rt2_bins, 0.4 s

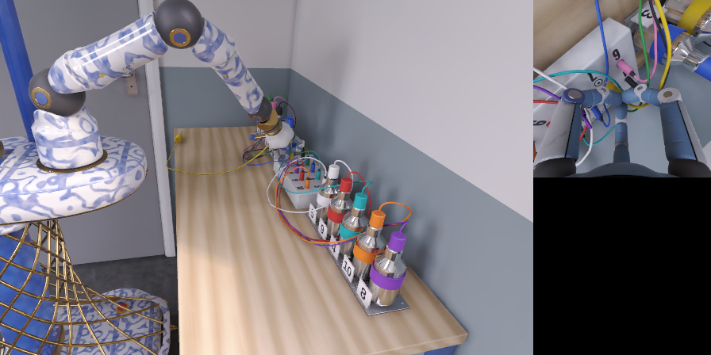R 691 121 104, 58 39 -72, 62 37 70, 2, tips 0 -8 131, 8 3 133, -9 3 133. Base. Camera 319 -874 559, 25 85 -47, 97 -25 6

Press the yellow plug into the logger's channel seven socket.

0 129 118 134 128 128 128 255 128 128 128 128 128 128 128 128 128 128 128 128
